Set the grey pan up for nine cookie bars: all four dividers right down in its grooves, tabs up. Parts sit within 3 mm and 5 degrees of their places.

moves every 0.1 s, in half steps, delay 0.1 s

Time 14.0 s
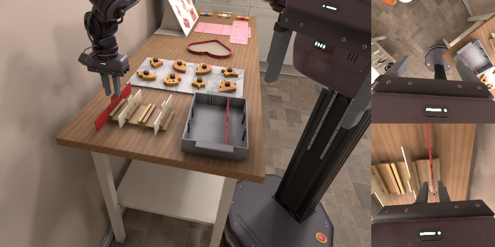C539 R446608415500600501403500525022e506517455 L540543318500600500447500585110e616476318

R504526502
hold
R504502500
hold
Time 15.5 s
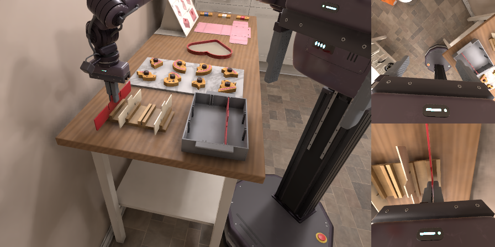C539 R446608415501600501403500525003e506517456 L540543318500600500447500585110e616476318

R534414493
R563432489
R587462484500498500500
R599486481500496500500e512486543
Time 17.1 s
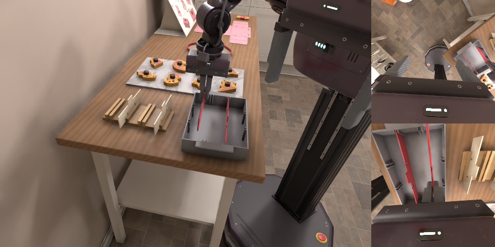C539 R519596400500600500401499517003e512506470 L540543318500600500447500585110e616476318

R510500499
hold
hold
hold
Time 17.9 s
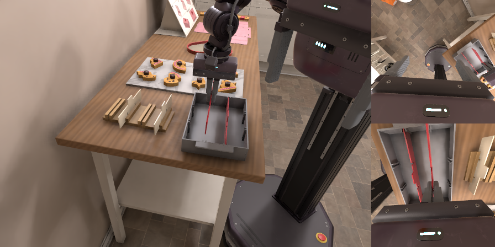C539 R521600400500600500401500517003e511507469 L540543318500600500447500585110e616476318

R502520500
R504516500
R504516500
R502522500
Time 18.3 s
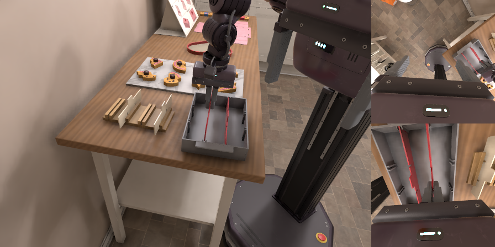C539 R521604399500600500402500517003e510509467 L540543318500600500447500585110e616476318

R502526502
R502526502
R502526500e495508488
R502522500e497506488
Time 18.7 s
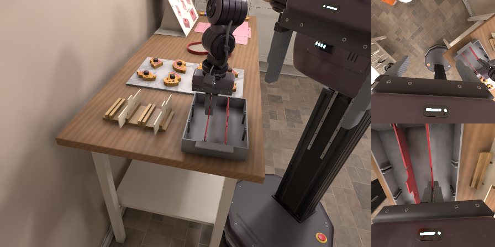C539 R521611399500600500401500517003e509512466 L540543318500600500447500585110e616476318

R502518502e497508492
R502514500
R502508500
hold
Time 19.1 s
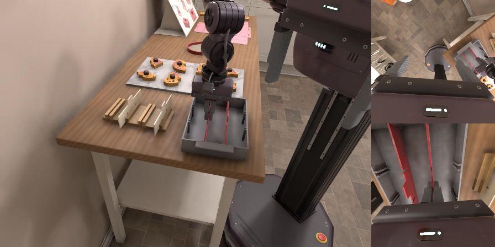C539 R521614399500600500401500517003e508513465 L540543318500600500447500585110e616476318

hold
R502504502500502500519
hold
R502504502500500500500
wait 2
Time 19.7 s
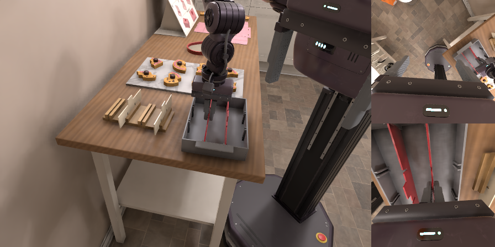C539 R521615399500600500402500517020e508514465 L540543318500600500447500585110e616476318

hold
R502492502
R502472500
R498450500
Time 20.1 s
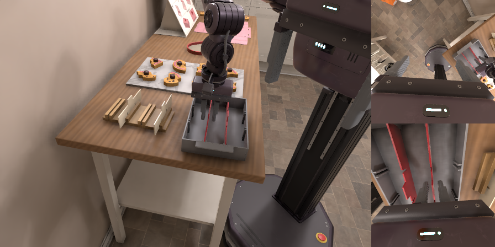C539 R521613400500600500402500518022e508513465 L540543318500600500447500585110e616476318

R478434504500502500500
R453430508500504500500
R427450512500506500500e512482521
R407480514500506500500e505492512
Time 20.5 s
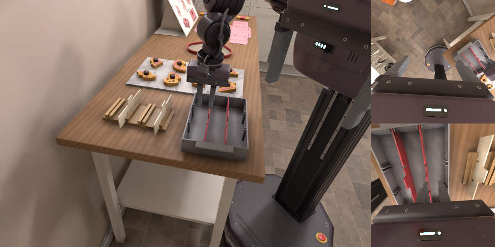C539 R513600400500600500402500520022e511508472 L540543318500600500447500585110e616476318

R399498515500506500500e498504502
R403506514500506500500e495508492
R423508513
R451504508500502502500
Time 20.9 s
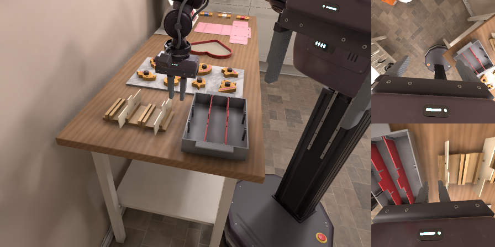C539 R491599404501600500403501524022e511509472 L540543318500600500447500585110e616476318

R478500504
R496498500
hold
hold
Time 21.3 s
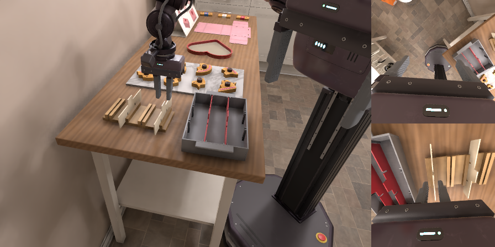C539 R486600405500600500403500524022e511509471 L540543318500600500447500585110e616476318

R502512500500502500500
R500528500
R500540500
R502544500500500502500
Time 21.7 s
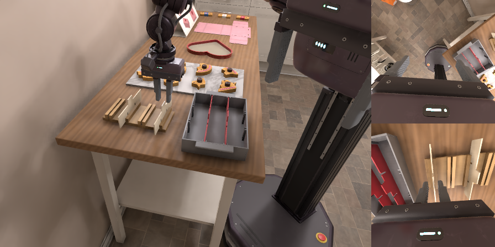C539 R486604404500600500403500525022e510512470 L540543318500600500447500585110e616476318

R504536500
R504526500
R502512500
R502502502
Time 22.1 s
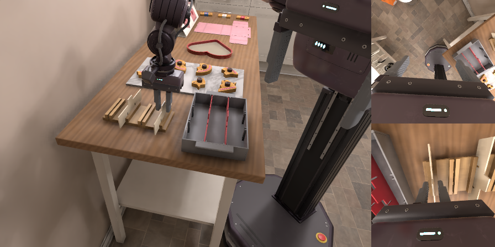C539 R486612404500600500403500525022e508515469 L540543318500600500447500585110e616476318

hold
hold
R502498500500500500478
hold
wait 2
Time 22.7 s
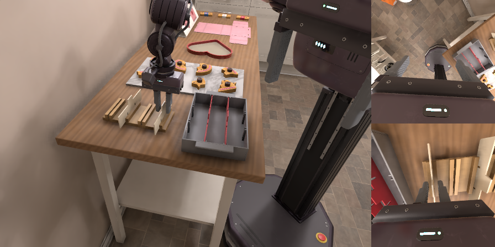C539 R486612404500600500403500525021e509515470 L540543318500600500447500585110e616476318

hold
hold
R502494500
R502476500e504484496
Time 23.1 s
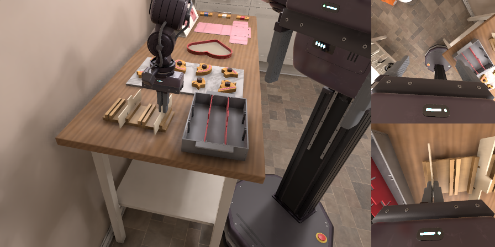C539 R486612404500600500403500525003e509514469 L540543318500600500447500585110e616476318

R504452500
R514428497
R523418492500496500500
R533438489500480500500
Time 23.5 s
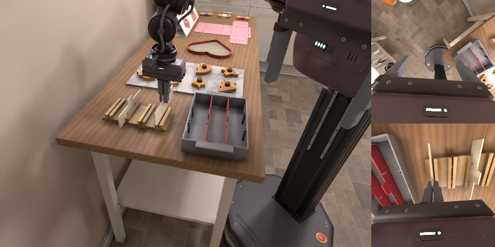C539 R488598403500600500403500524003e511508472 L540543318500600500447500585110e616476318

R537466487500460500500
R539484485500452500500e505482486
R541492484502450500500e505482484
R543496484500450500500e502488482
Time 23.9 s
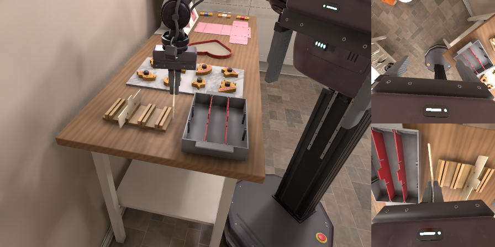C539 R496593400500600500401500490003e513504470 L540543318500600500447500585110e616476318

R543498482500450500500
R545502484500450500500
R545504484500450498500
R541504484500450498500
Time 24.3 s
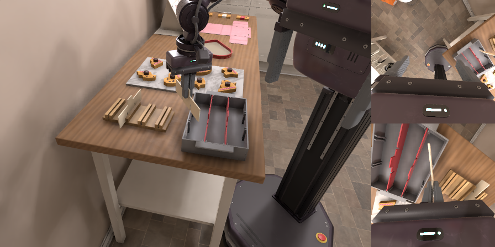C539 R505594396500600500412500453003e513503467 L540543318500600500447500585110e616476318

R541504484500450500500
R543504484500450500500e502488478
R543504484500450500500e504484476
R543502486500450500500
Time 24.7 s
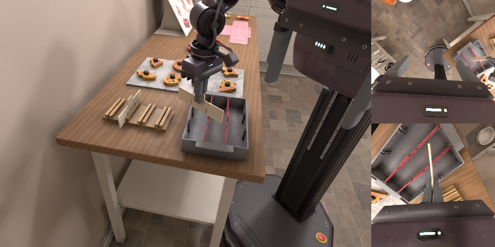C539 R514595393500600500437500422003e513500463 L540543318500600500447500585110e616476318

R543502486498450500500
R541504484498450500500
R541504484500452500500
R533502489500464500500
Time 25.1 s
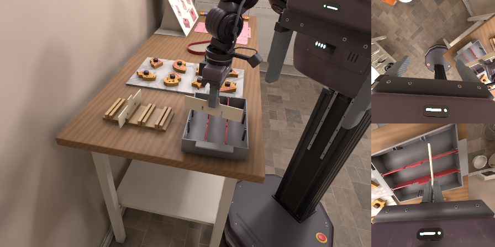C539 R523596389500600500471500404003e514499458 L540543318500600500447500585110e616476318

R523502492500476500500
R512500497500486500500
hold
hold
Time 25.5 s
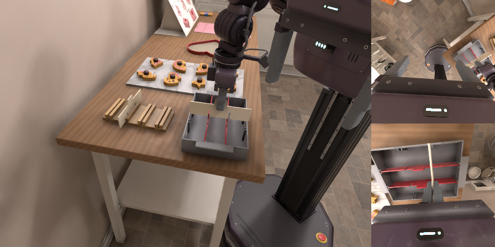C539 R526596388500600500483500401003e514498456 L540543318500600500447500585110e616476318

hold
hold
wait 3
R500516502
R500530502e493510489
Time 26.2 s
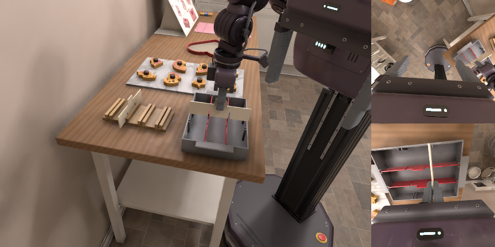C539 R526598388500600500483500402003e513499456 L540543318500600500447500585110e616476318

R500528502
R500520500
R502518500
R502518502
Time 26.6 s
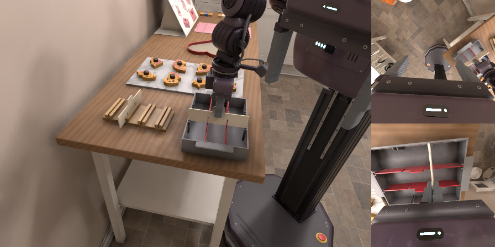C539 R526604388500600500483500402003e512501454 L540543318500600500447500585110e616476318

R502520502
R502524502
R502528502
R502528500
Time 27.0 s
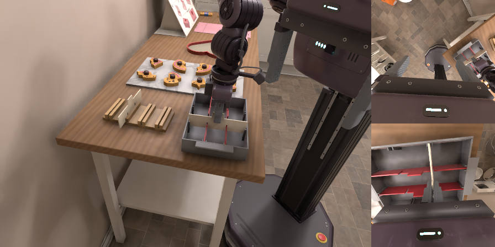C539 R526609388500600500483500402003e511504452 L540543318500600500447500585110e616476318

R502522500
R502518502
R502514502
R502508502
